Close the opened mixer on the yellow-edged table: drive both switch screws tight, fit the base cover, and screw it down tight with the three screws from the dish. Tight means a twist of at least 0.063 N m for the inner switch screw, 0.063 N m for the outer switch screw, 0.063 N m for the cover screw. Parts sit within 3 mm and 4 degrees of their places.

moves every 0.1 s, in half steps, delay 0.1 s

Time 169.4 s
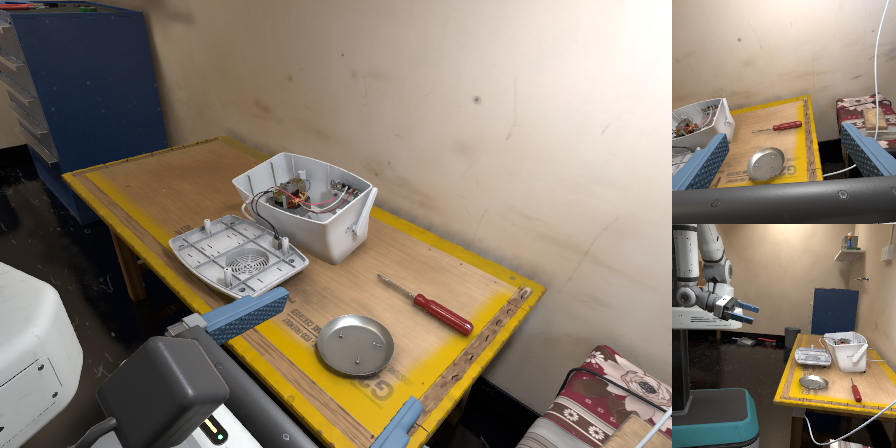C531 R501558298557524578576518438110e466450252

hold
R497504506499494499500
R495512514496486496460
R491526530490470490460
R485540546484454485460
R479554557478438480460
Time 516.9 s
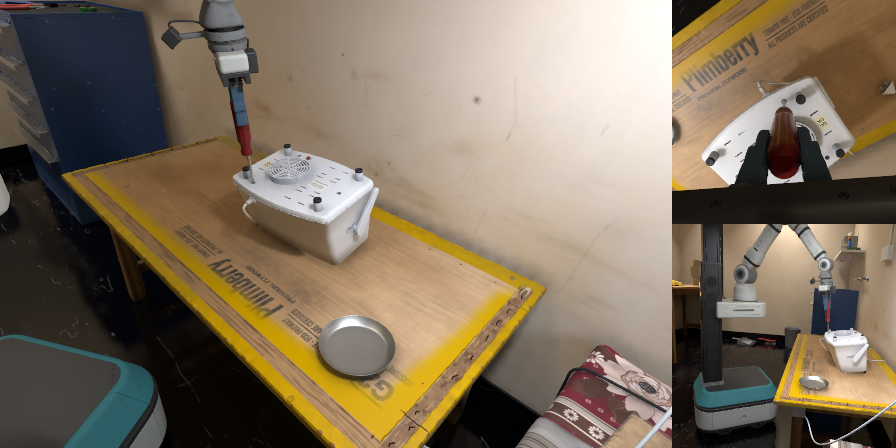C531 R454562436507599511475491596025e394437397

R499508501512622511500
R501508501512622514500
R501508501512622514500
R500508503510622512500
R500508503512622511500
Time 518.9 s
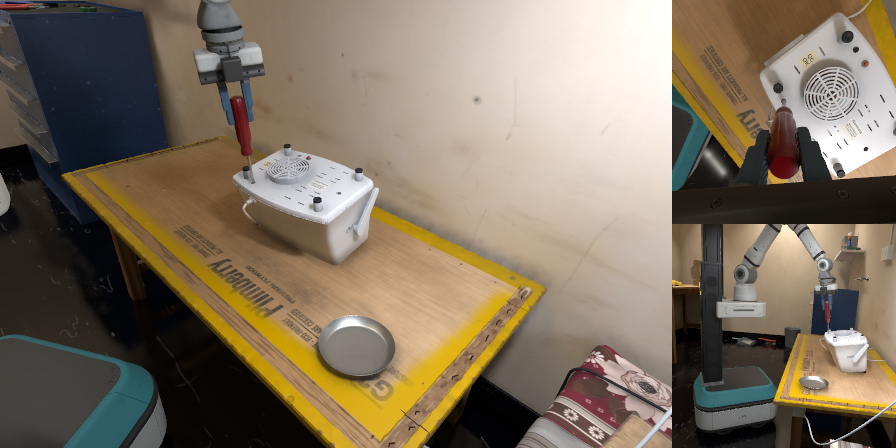C531 R454562437508599512588487545025e393436396

R500498500490384488500
R500500500490384488500
R499500499490384488500
R500500500490384488500
R500500500490386488500
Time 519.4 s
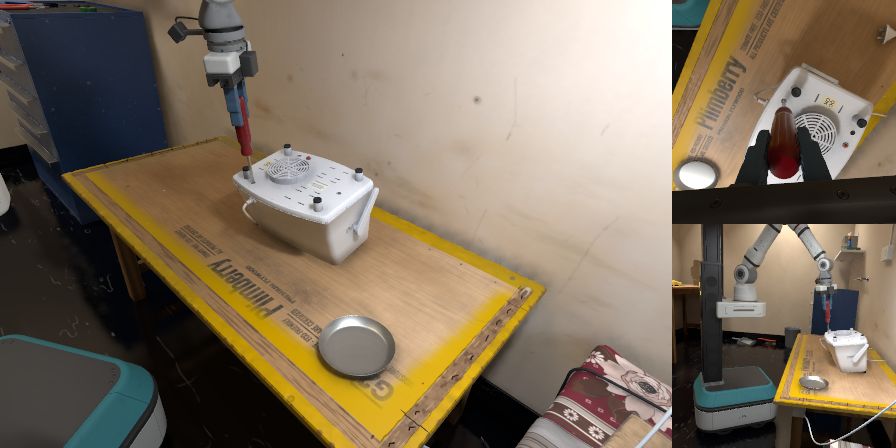C531 R454562436507599511501489599025e393437396

R500500500490386488500
R500498500490384488500
R500498500490384488500
R500500500490384488500
R500500500490384488500
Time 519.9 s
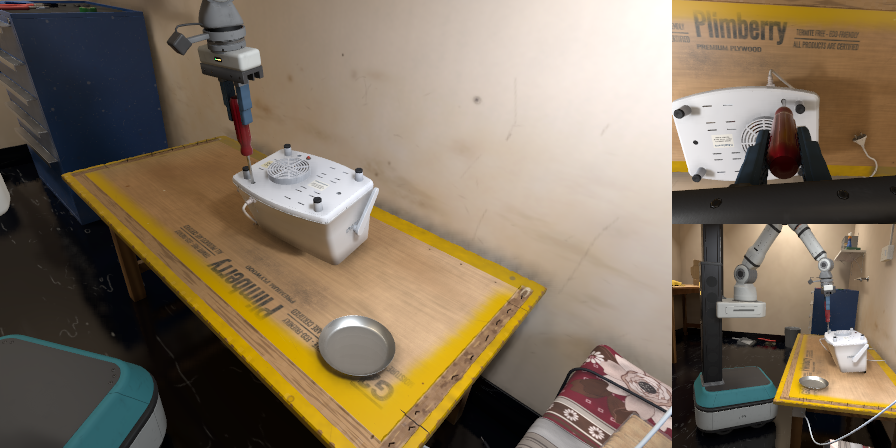C531 R454562437507599510413501549025e393437397

R500500500490384488500
R500498500490384488500
R500498500490384488500
R500500500490384488500
R500500500491386486500
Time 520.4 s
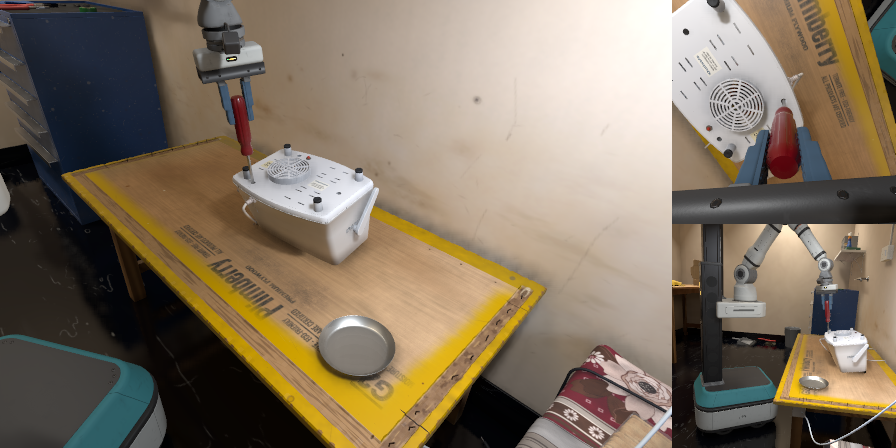C531 R454562437509599509416512447025e393437397

R499500499491386486500
R499498499490384488500
R500498500490388488500
R500498500493414490500
R500500500495444493500
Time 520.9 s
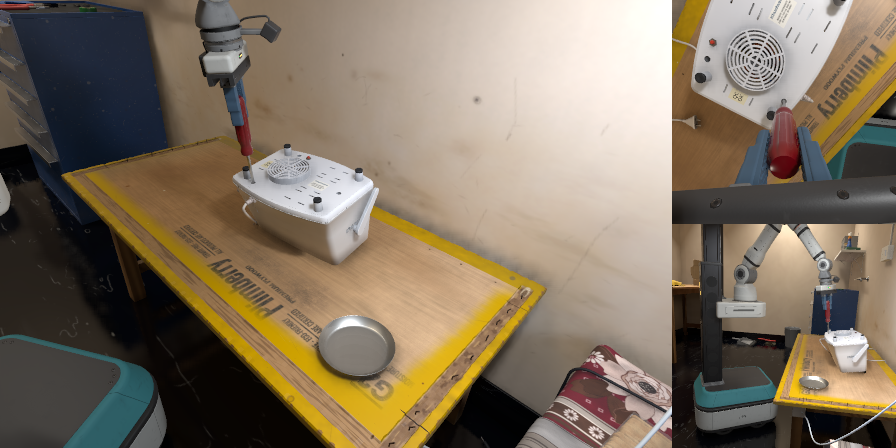C531 R454562437510599510504510401025e392436397

R501504501497472497500
R501508501
hold
R500508500
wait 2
R500508500504548504500
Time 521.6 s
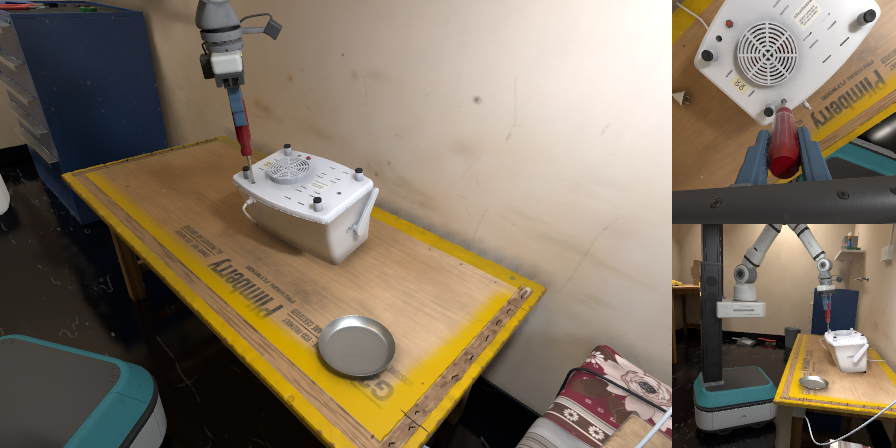C531 R454562437510599511522508403025e393436397

R500508500509598511500
R500508500510620512500
R500508500512622514500
R500508500512622514500
R501508501512622514500
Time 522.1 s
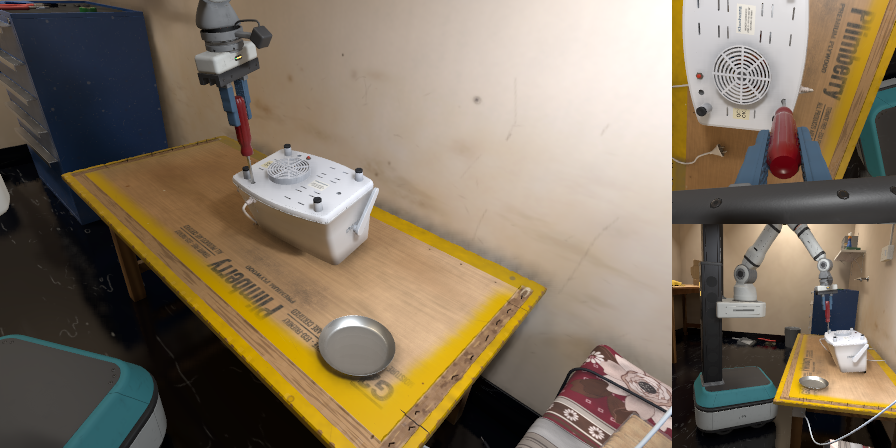C531 R454562437510599510447513416025e393437397

R501508501510622512500
R500508500510622512500
R500508500512622514500
R500508500512622514500
R500508503512622514500
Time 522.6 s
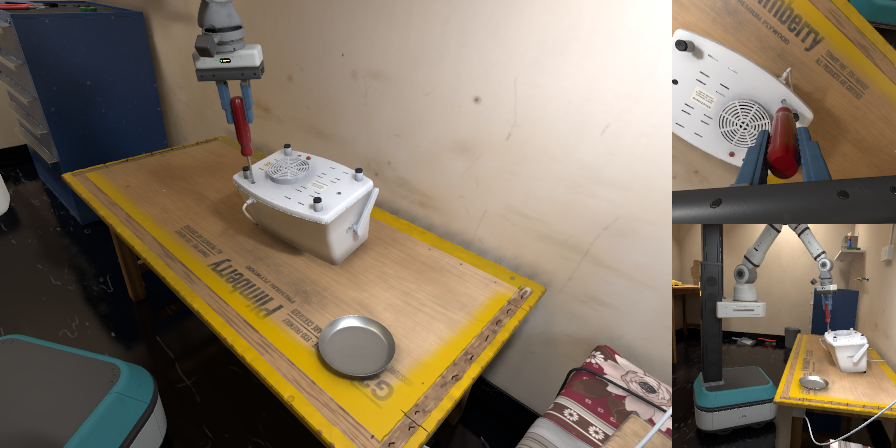C531 R454562436508599509401507510025e393437397

R500508503512620514500
R501508501512620514500
R501508501512622514500
R500508503512622514500
R499508501510622512500
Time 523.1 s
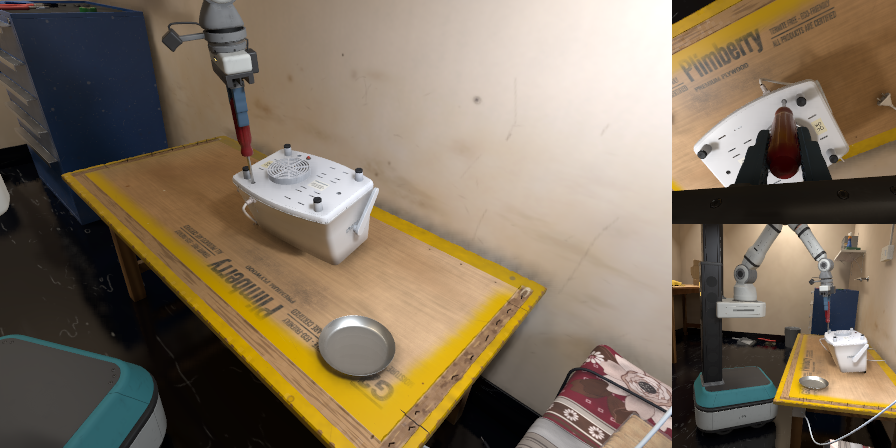C531 R454562436507599511464492593025e394437397

R499508501512622511500
R501508501513622512500
R501508501512622514500
R501508501512622514500
R500508503510622512500
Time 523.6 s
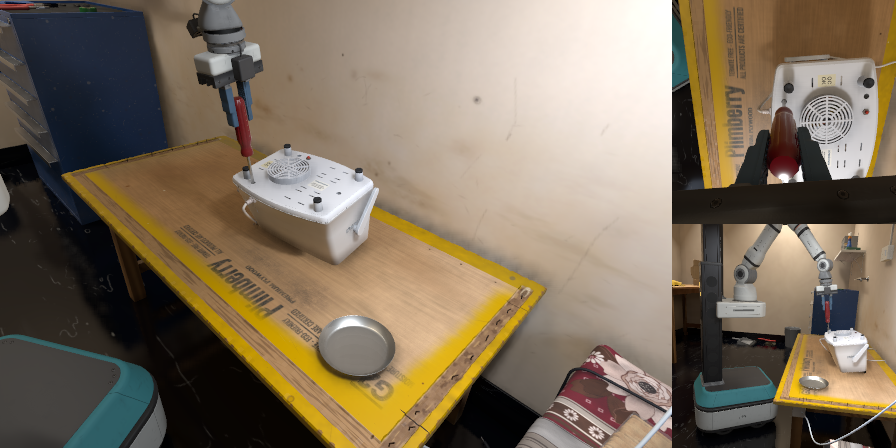C531 R454563436507599512567486573025e394437396

R500508503510622512500
R501508501510622512500
R500508500512622511500
R500508500512622511500
R501506501510614512500
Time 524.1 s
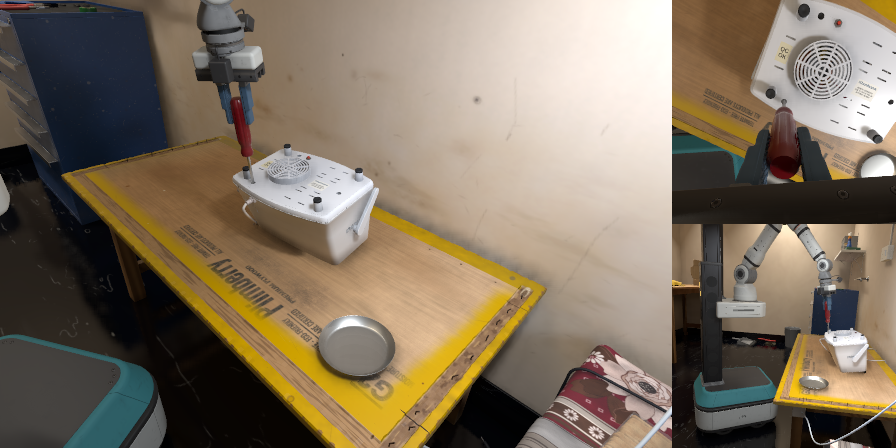C531 R454563437509599512596495472025e393437396

R501502501506574508500
R500498500501522501500
R499498499497460494500
R500498500493412490500
R500498500490388488500
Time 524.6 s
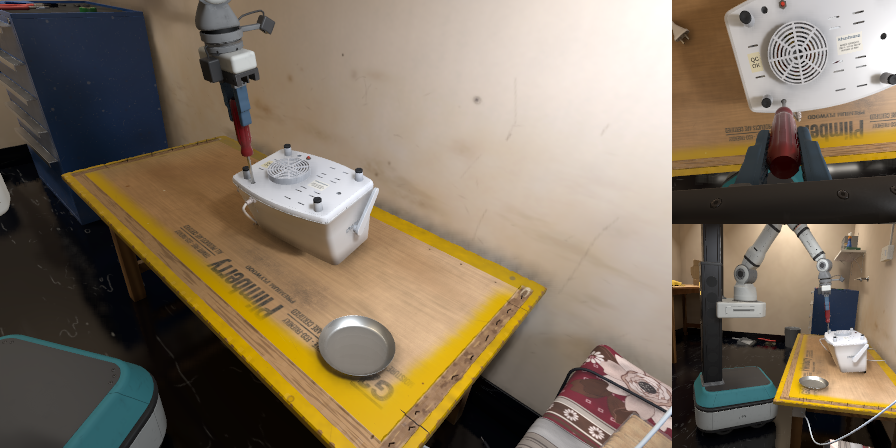C531 R454562436510599512577500436025e393436396

R500498500490384488500
R500500500490384488500
R500500500490384488500
R500500500490384488500
R500500500490384488500
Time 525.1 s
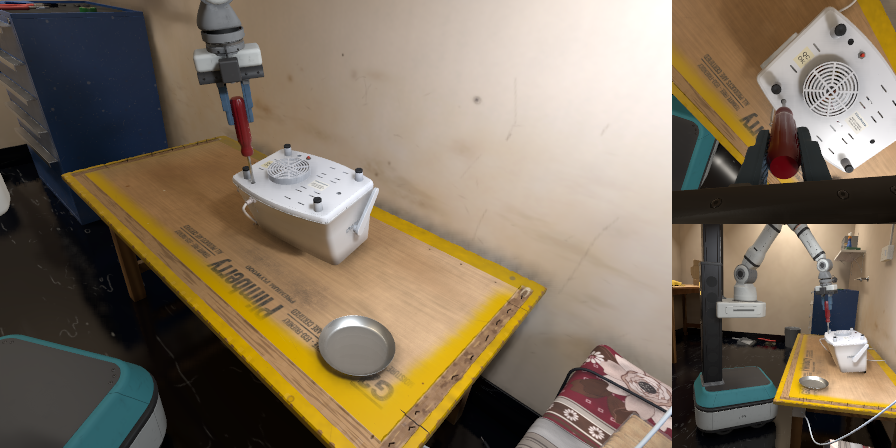C531 R454562437508599512593488536025e393437396

R500500500490386488500
R500500500490386488500
R500498500490384488500
R500500500490384488500
R499500499490384488500
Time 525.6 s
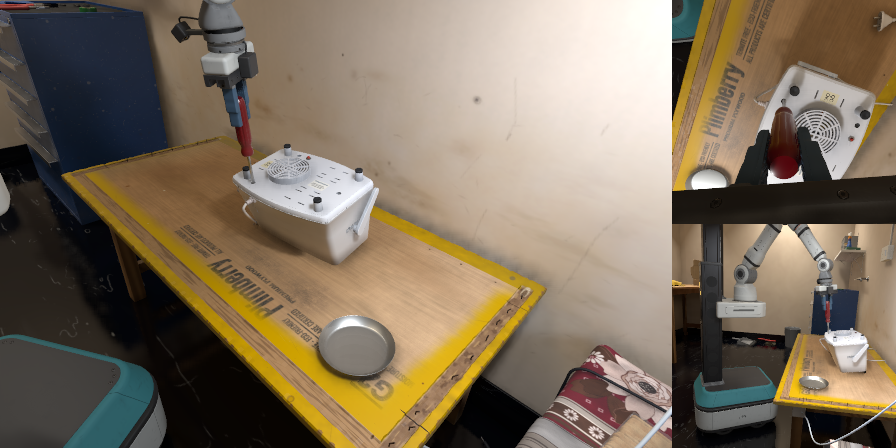C531 R454562437507599511512488598025e393437397

R500500500490384488500
R500498500490384488500
R500498500490384488500
R500498500490384488500
R500500500490384488500
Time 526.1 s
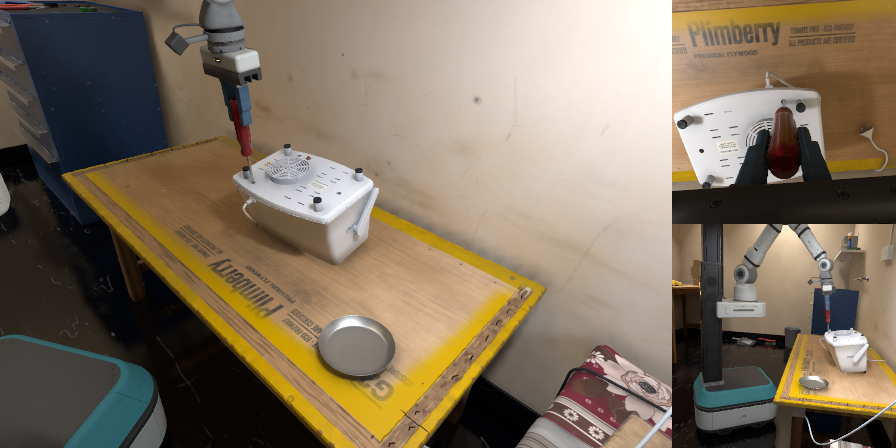C531 R454562437507599510419500558025e393437397

R500500500491384486500
R500500500491386486500
R500498500490386488500
R500500500490384488500
R500500500490384488500
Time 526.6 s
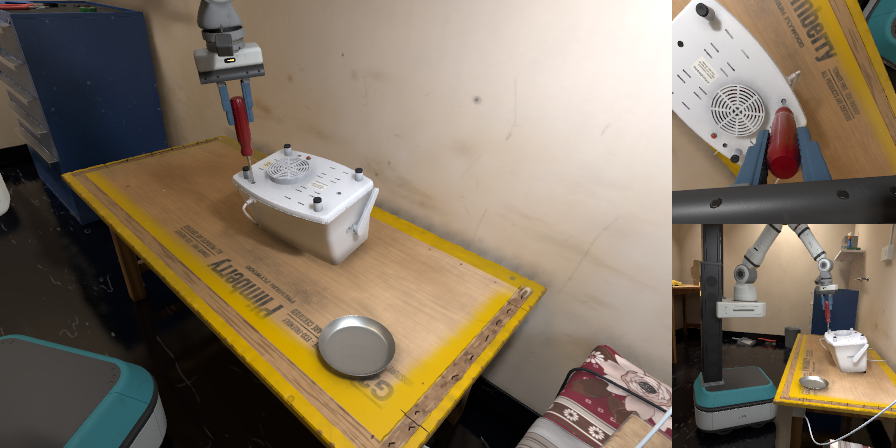C531 R454562437509599509411512457025e393437397

R499498499490384488500
R500498500491384486500
R500500500491390486500
R500500500493414490500
R500500500494444495500
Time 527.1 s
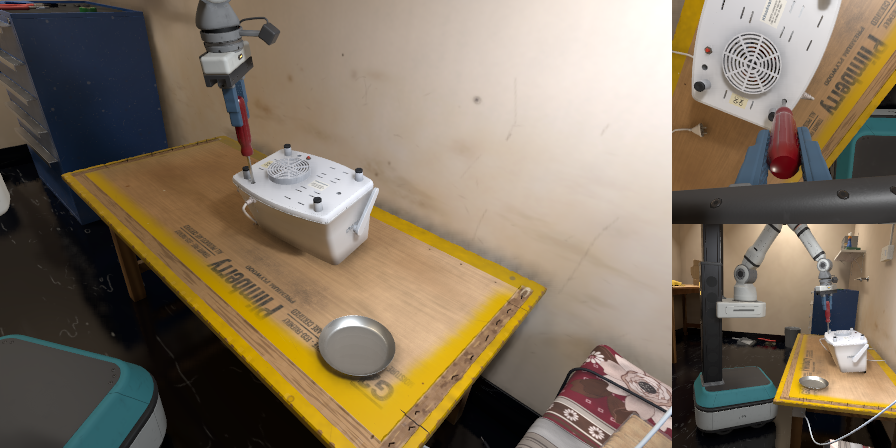C531 R454562437510599511495511401025e392436397

R501504499497472497500
R500508500
hold
hold
R501508501504548504500
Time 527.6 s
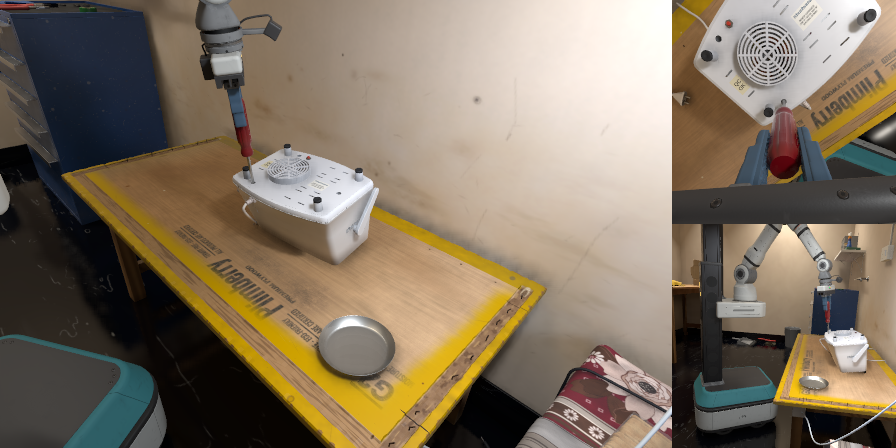C531 R454563437510599511522508403025e393437397

R501508501509598511500
R501508501510620512500
R500508500510622512500
R500508500510622512500
R500508500512622514500
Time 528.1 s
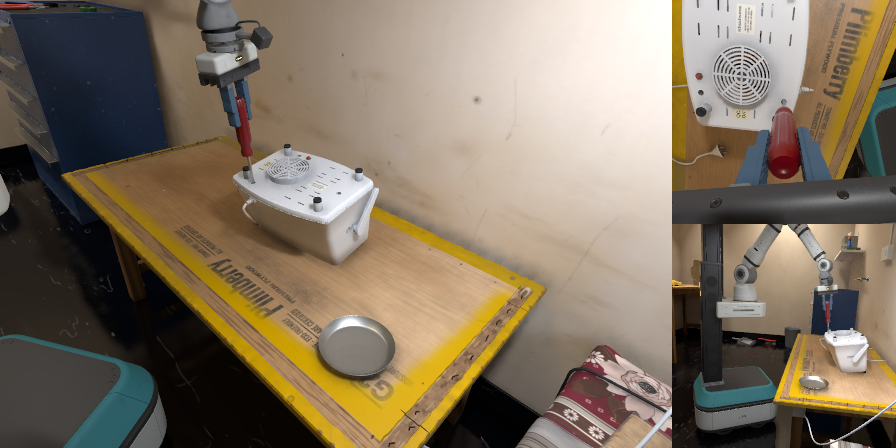C531 R454563437510599509447513416025e393437397

R500508500512622514500
R500508500512622514500
R501508501512622514500
R501508501512622514500
R501508501510622512500
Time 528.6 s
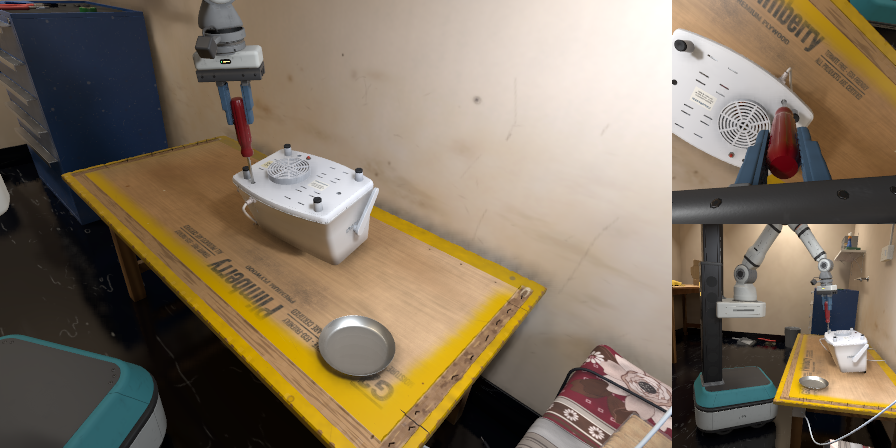C531 R454563436508599509401507510025e394437397

R500508503510622512500
R501508501510622512500
R501508501513622512500
R500508500513622512500
R500508503510622512500
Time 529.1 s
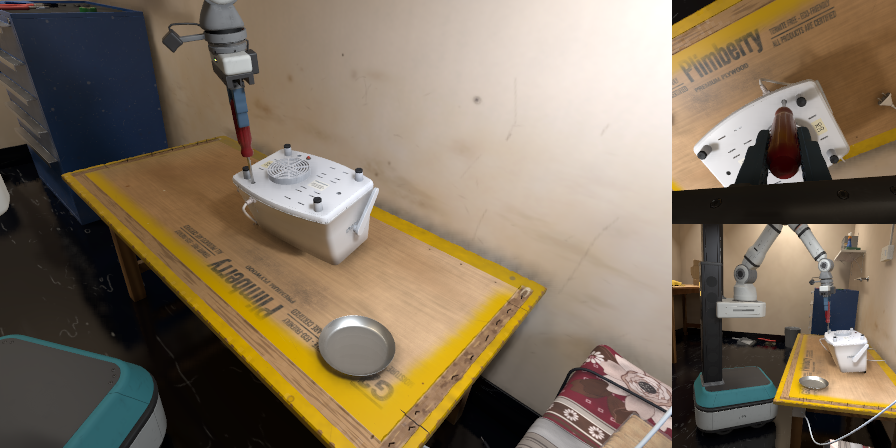C531 R454563436507599511464492593025e394437397

R500508503510622512500
R501508501510622512500
R501508501513622512500
R501508501512622511500
R501508501510622512500
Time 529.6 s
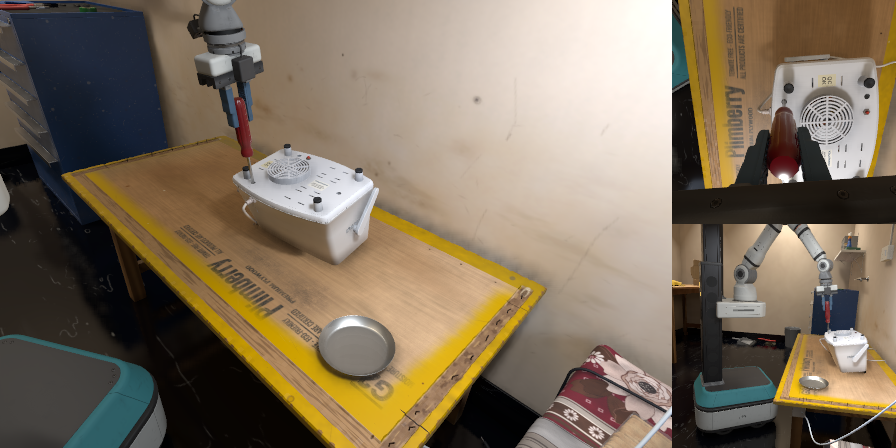C531 R454563436507599512567486573025e394437397

R501508501510622512500
R501508501510622512500
R501508501512622511500
R500508500510622512500
R500506500509614511500
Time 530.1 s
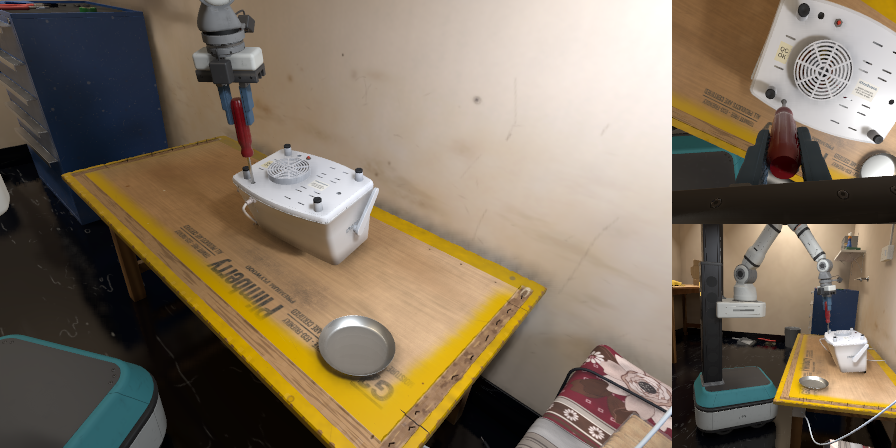C531 R454563437509599512596495472025e393437397

R500502500506572505500
R500498500501522501500
R500498500497460494500
R500498500493412490500
R500498500490390488500
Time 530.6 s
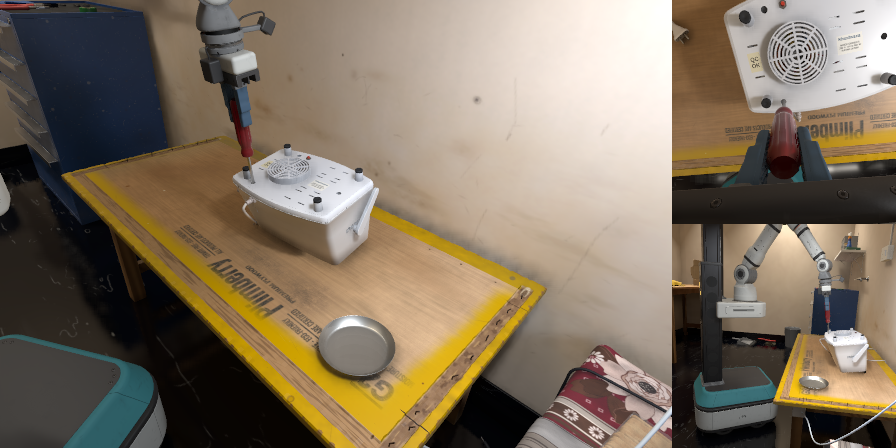C531 R454563437510599512577500437025e393437397

R500498500490384488500
R500500500490384488500
R500500500490384488500
R500500500490384488500
R500500500490384488500
